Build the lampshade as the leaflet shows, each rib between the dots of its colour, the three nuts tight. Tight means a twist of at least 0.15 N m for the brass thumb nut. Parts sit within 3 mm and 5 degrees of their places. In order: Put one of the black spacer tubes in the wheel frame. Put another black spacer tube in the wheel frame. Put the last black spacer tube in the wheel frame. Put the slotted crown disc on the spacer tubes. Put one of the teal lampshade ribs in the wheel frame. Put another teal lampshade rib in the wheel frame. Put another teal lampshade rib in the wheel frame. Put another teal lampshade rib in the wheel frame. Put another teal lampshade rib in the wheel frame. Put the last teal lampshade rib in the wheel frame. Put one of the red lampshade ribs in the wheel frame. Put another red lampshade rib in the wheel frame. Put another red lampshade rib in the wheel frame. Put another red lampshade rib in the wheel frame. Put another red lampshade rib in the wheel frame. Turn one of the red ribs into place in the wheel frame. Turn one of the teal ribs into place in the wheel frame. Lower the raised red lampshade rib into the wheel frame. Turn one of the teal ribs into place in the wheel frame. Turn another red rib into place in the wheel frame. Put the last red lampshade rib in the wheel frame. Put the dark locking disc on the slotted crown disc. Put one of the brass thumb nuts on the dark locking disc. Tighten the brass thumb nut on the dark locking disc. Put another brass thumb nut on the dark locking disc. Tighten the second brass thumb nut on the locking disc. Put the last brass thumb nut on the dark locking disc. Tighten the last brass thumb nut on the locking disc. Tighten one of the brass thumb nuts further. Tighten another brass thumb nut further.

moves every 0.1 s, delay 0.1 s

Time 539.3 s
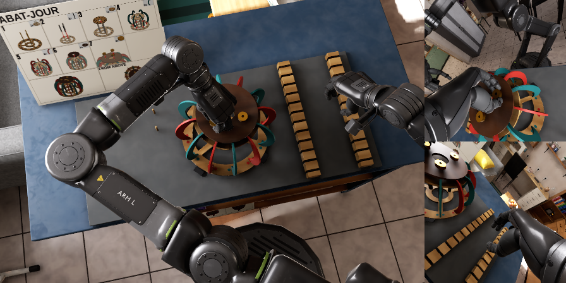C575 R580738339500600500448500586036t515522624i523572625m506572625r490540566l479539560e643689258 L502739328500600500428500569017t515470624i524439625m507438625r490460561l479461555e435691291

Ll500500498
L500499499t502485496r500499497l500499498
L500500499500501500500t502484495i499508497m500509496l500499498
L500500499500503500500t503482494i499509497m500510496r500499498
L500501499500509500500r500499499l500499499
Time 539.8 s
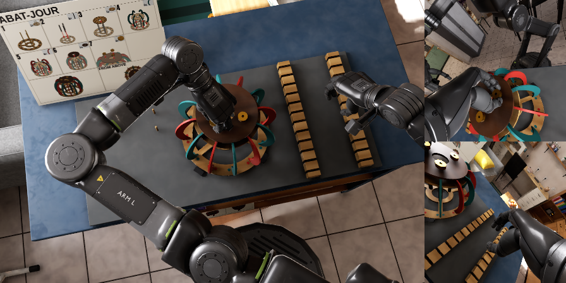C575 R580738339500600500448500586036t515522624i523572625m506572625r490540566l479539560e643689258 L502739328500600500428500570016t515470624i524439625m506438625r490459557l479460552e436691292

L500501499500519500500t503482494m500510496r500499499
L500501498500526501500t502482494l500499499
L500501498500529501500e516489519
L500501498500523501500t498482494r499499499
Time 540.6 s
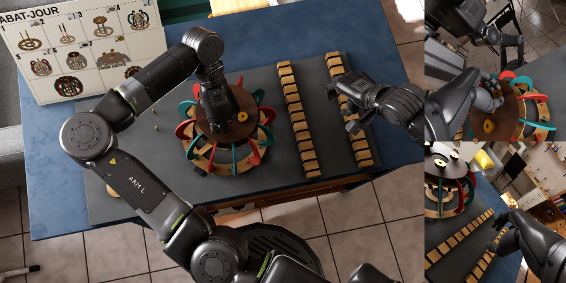C575 R580738339500600500448500586036t515522624i523572625m506572625r490540566l479539560e643688258 L502739328501600500465500594015t519469624i524439625m505440625r489457556l478458551e442686300

Lt494482494
hold
hold
L500501498500512501500
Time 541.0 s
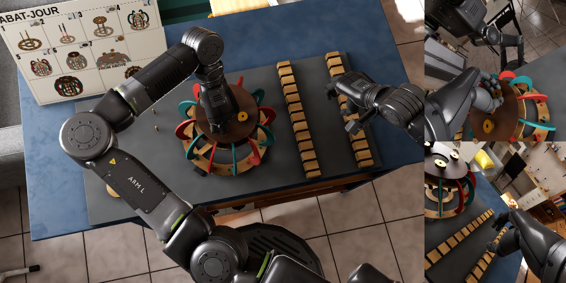C575 R580738339500600500448500586036t515522624i523572625m506572625r490540566l479539560e643688258 L502739328500600500465500594015t518469624i524440625m505440625r489457556l478458551e442686300

L500501498500523501500e513492512
L500501498500528500500t494483494
L499501498500525500500
L499501498500516500500
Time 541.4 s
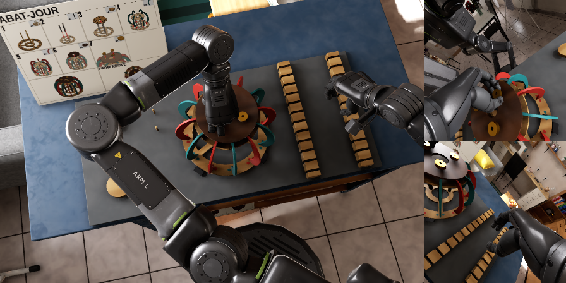C575 R580738339500600500448500586036t515522624i523572625m506572625r490540566l479539560e643688258 L502739328500600500493500600015t518469624i524440625m505440625r489457556l478458551e447683305

hold
Lt493482494m501508497
hold
hold
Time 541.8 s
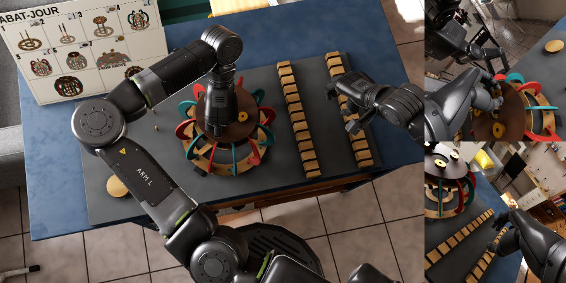C575 R580738339500600500448500586036t515522624i523572625m506572625r490540566l479539560e643688258 L502739328500600500502500600015t517469624i524440625m505439625r489457556l478458551e448683305

L500500498t495487496i499506498m500506498
L500499498t498495499i500502499m500502499
Lt500501500i500499500m500499500
L500498498501499500500t500501500i500499500m500499500
L500498498501493500500t500502500i500498500m500498500
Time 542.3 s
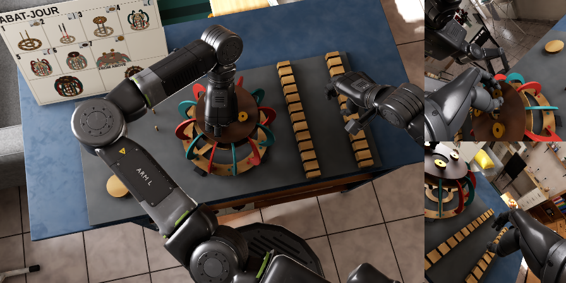C575 R580738339500600500448500586036t515522624i523572625m506572625r490540566l479539560e643688258 L502739328500600500502500600018t518471624i524439625m505438625r489457556l478458551e448683305

L500498498500486500500t500502500i500497500m500498500
L500499499500477500500t499505500i500493500m500493500r500501501l500501501
L500499499500470500500m501493500r500501502
L500499498500467500500t498503500m501496500r500502506l500501504
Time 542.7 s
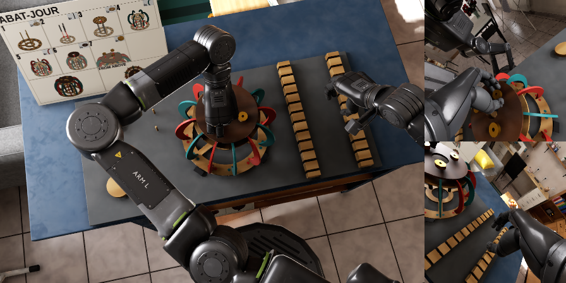C575 R580738339500600500448500586036t515522624i523572625m506572625r490540566l479539560e643688258 L501739328500600500477500597027t517475624i524433625m505433625r490458556l478459551e443686301

L501499498500467500500t498500500i500498500m501498500r500501504
L501499499500467500500l501501506
L501499499501466500500r501502503e482515475
L500499498501466500500r501502503l501501504
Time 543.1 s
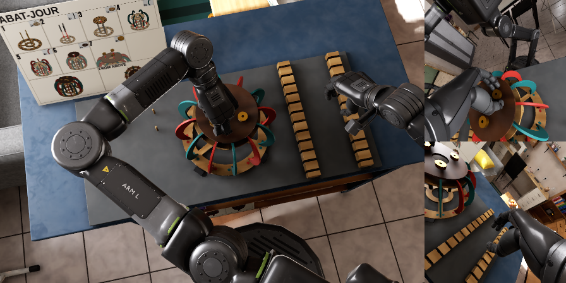C575 R580738339500600500448500586036t515522624i523572625m506572625r490540566l479539560e643689258 L502739328500600500435500576031t515476624i524431625m506430625r490459561l478460557e436690292

Re499501500 L500498498500466500500r500501503e484519472
L500498499500466499500
L501499499501466499500r500499501
L500500498500466500500r500499501
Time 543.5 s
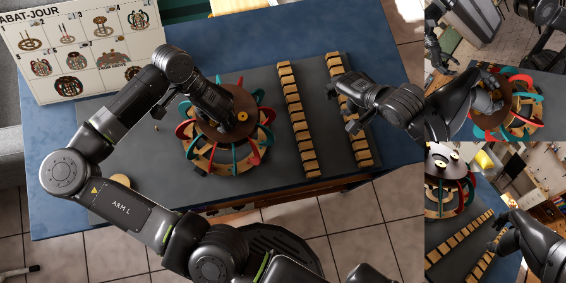C575 R580738339500600500448500586036t515522624i523572625m506572625r490540566l479539560e643689258 L502739328500600500409500541031t515476624i524430625m506430625r490461564l479461559e431696283

L501499499500466500500r500499501
L501499499500466500500m500501500e493514475
L501499499501468500500
L501498499501473500500r500500501
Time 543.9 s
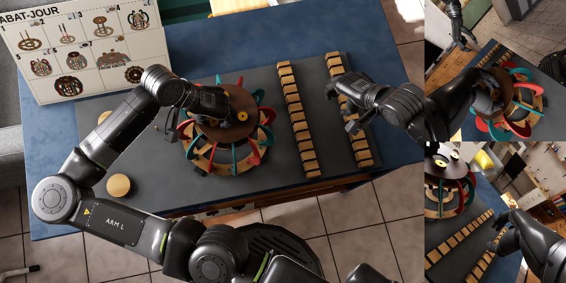C575 R580738339500600500448500586036t515522624i523572625m506572625r490540566l479539560e643689258 L502739328500600500401500487031t515476624i524430625m506430625r490460565l479461559e426703270

L500498499500480500500
L500499499500489500500
hold
L501499499500500500500
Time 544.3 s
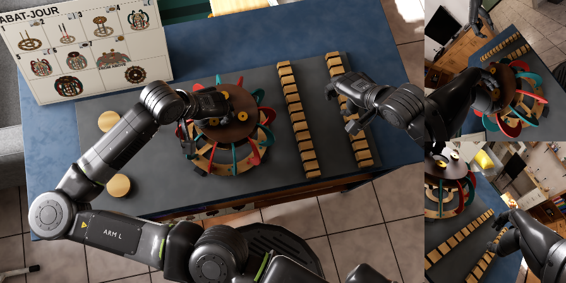C575 R580738339500600500448500586036t515522624i523572625m506572625r490540566l479539560e643689258 L501739327500600501407500463031t515476624i524430625m506430625r490460566l479461559e425704266

hold
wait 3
L502500500
hold
hold
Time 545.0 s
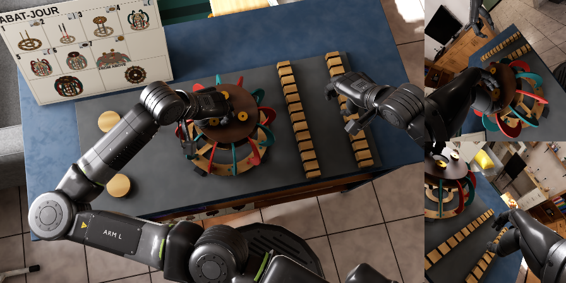C575 R580738339500600500448500586036t515522624i523572625m506572625r490540566l479539560e643689258 L502739328500600500407500464031t515476624i524430625m506430625r490460566l479461559e426703267

hold
Lt500495500i500504500m500505500
L502499500
Lt500495500i500504500m500499500
Lt500496500i500504500m500497500
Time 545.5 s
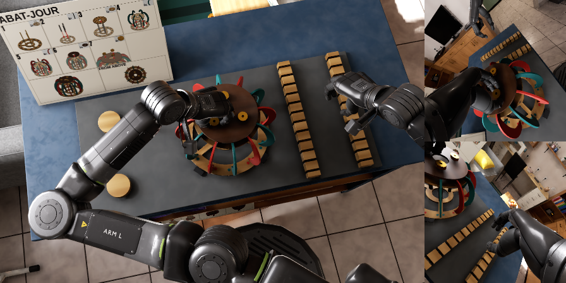C575 R580738339500600500448500586036t515522624i523572625m506572625r490540566l479539560e643689258 L502739328500600500407500464023t515472624i524434625m506434625r490460566l479461559e426703267

Lt500501500i500504500
Lt500501500i500504500
L501500499500502500500t500499500i499500500m500501500
L501501499500505500500t501491498i499503499m500504499r500500499l500500499
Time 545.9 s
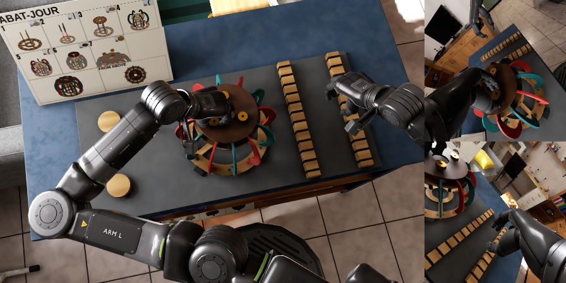C575 R580738339500600500448500586036t515522624i523572625m506572625r490540566l479539560e643689258 L502739328500600500407500465023t515473625i524437625m506431625r490460566l479461559e426703267

L501501499500514500500t501484496i499506498m500507498r500500497l501500497
L501502499500522500500t502479493i499509497m500509496e505498515
L501501500500526500500t501481494r500500497l501499497
L502501501500527500500t500482494i498509497m500507497r500500497l501500497
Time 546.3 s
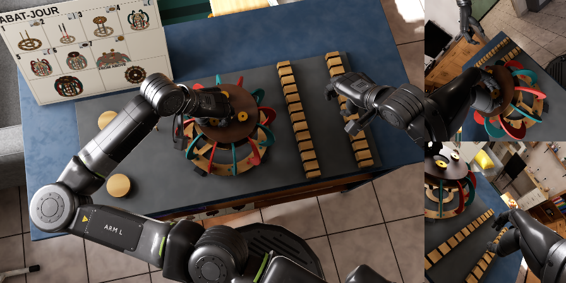C575 R579738338500600500448500586036t515522624i523572625m506572625r490540566l479539560e643689258 L502740328500600500400500490016t517468624i524439625m506436624r490460563l479461556e427702272

L502501500500528500500r500500497l500500498
L502501499500528500500t497482494m500506498r500500497l500500498
L501501500500528500500t495482495r500500497l500500498
L501501501500528500500
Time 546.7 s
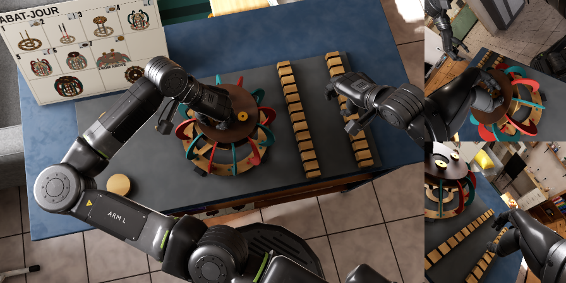C575 R580738338500600500448500586036t515522624i523572625m506572625r490540566l479539560e643689258 L502740327500600500404500529014t520468624i523440624m506438623r491460559l479460553e430697281

L502501501500528500500r500499498l500499498
L502501501500528500500t492484494
L502501501500528500500t490485494
L502501501500527500500t488486494i499507498r499499499l500499499
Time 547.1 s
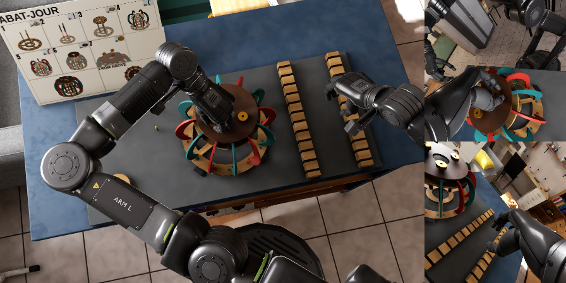C575 R579738339500600500448500586036t515522624i523572625m506572625r490540566l479539560e643689258 L501740327499600500423500564011t522465623i523441624m506437624r491460557l479460552e435692290

L503501501500528499500
L504501502500526499500t487488495i500504498m500507497r499499499
L504501503500517500500
hold
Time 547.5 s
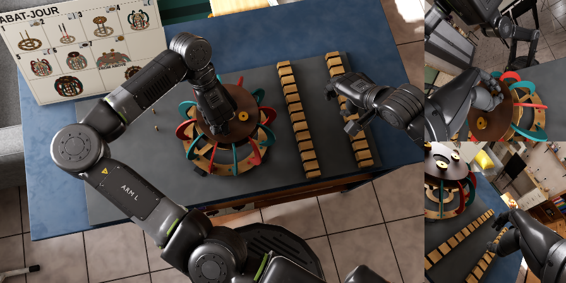C575 R579738338500600500448500586036t515522624i523572625m506572625r490540566l479539560e643689258 L501740327500600499448500586007t522462622i523444623m506437623r490459556l478459551e439688297

Lt495488496i499504500m499506499r500498499
hold
hold
Lt494487495i499504498m500508497
hold
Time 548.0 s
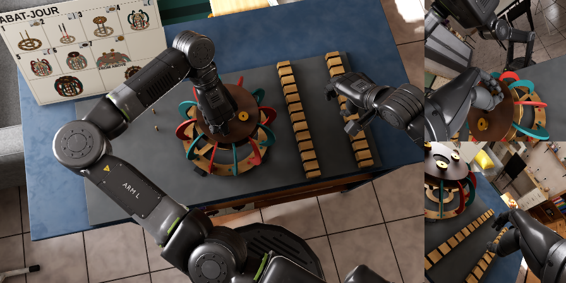C575 R579738338500600500448500586036t515522624i523572625m506572625r490540566l479539560e643689258 L501740327500600499449500586005t523461622i523445623m506437624r490457556l478459551e440688297

hold
L504501502501511500500
L504501502501521500500e513491514
L505500502501524500500e514489514
L504500502501521500500e513490513
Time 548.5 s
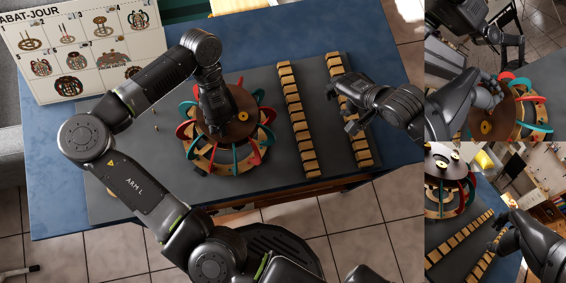C575 R580738339500600500448500586036t515522624i523572625m506572625r490540566l479539560e643689258 L501740327499600500470500595004t526460622i523444623m505438623r490457556l478459551e443685301

L503500502500514500500
L503500502
hold
hold
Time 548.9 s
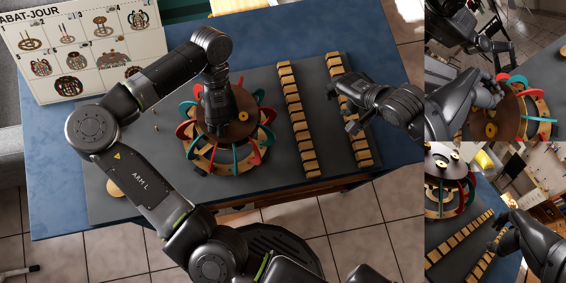C575 R580738339500600500448500586036t515522624i523572625m506572625r490540566l479539560e643689258 L501740327499600499482501598002t527458621i523443623m505439623r490457556l478459551e445684303

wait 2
L503499501t492493498i499504500m501505499r500500501l500500501
L502498500t490503501i500497501m501499501r500500503
Lt489515503i501488502m501492502r500502507l501502505
Lt491519502i501487501m501491501r500503508l501502507
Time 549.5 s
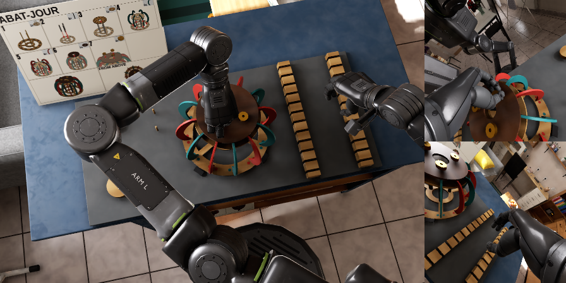C575 R580738339500600500448500586036t515522624i523572625m506572625r490540566l479539560e643689258 L501740327499600499482501598006t526461622i523442624m506437624r490457558l478459552e445684303

Lt489519502i501486501m500491501r500502506
L502499499501500500500t491513500i500490500m500493500r500501503l500500504
L501499499t496503500i500493500r500500502
L501498500t499499500
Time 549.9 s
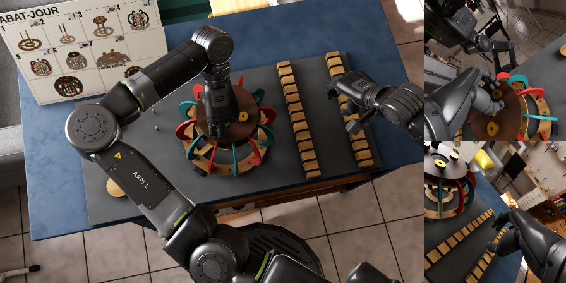C575 R580738339500600500448500586036t515522624i523572625m506572625r490540566l479539560e643689258 L502739328500600500482500598039t514481624i524426625m506427625r490460566l479461559e445684303

L501493500t501497500m500498500
L502487499t501493499i500503500m500502500r500500499l500500499
L505482499500496500500t501492499i499504500m500504500r500500497l501500497
L510481500500492500500t501501500i500504500m500503500r500500501l501500500
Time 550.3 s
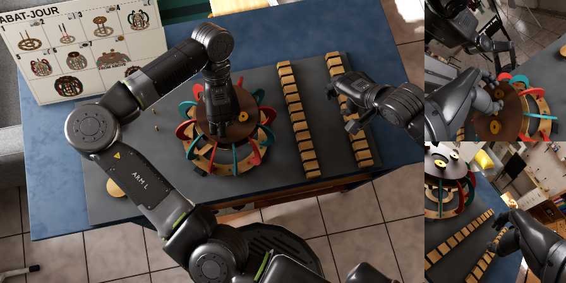C575 R580738339500600500448500586036t515522624i523572625m506572625r490540566l479539560e643689258 L503735328500600500480500598032t515474623i524427625m506428625r490460565l479461558e445683303

L518487502500485500500t501500500i500501500r500500501
L525495503500479500500t500504501i500501500l500500502
L527499503500476500500
L527500504500476500500
